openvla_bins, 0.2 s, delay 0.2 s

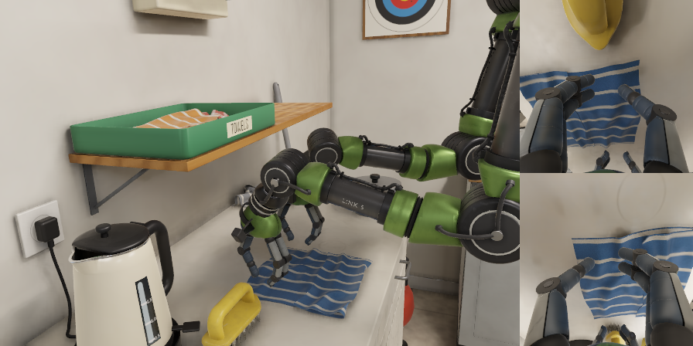R 100 156 1046, 8 96 26, 89 5 -45, 33, tips 0 -26 145, 12 25 146, -12 24 146. L 9 208 871, 7 97 25, -77 -10 63, 33, tips 0 26 145, 12 -25 147, -12 -24 146. Base. Camera 482, -5 -96 -26

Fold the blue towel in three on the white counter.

124 128 131 128 128 128 68 128 128 128 128 128 128 128 128 128 122 128 129 127 127 129 67 128 128 128 128 128 128 128 128 128 128 128 128
